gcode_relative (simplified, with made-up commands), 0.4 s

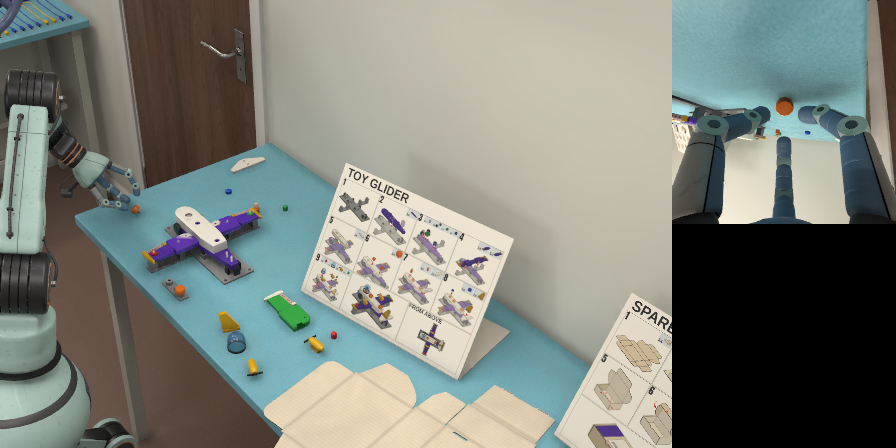R 359 363 41, 52 -47 -72, 79 57 20, 36, tips 0 -25 147, 22 13 146, -23 13 147. Base. Camera -409 -1443 1300, 51 64 -57, 79 -62 0

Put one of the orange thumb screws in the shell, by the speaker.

G91 G1 X-3.2 Y1.8 Z-4.8 A5.7 B-4.6 C-8.0 S24.3
M100 (thumb) 0.0 6.1 -1.5
M100 (index) -5.8 -4.1 -2.1
M100 (middle) 6.6 -4.3 -2.1
